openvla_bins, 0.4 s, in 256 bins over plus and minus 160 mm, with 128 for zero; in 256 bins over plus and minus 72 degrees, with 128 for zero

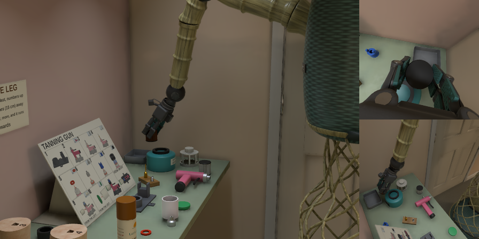R -133 55 2148, -50 77 40, 42 -19 89, 53. Camera 658, 0 -98 -21

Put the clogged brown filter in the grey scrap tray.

87 135 177 128 123 127 110
